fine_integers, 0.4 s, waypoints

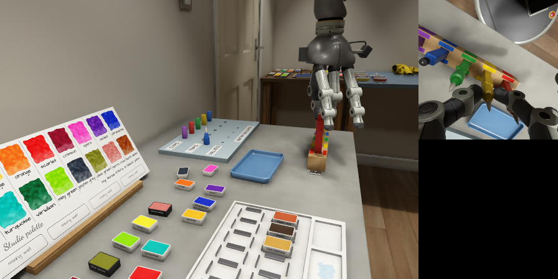R 335 195 122, -5 2 -100, -91 41 5, 13, tips 0 -20 175, 30 101 174, 0 16 177, -30 97 175. Base. Camera -135 738 302, 84 -42 -34, -46 -89 -4
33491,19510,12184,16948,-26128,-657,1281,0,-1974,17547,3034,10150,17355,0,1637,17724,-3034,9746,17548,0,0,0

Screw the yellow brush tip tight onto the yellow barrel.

33469,19510,12116,18497,-25021,-621,1456,0,-2141,17547,3034,10130,17360,0,1806,17728,-3034,9712,17559,0,2,-2
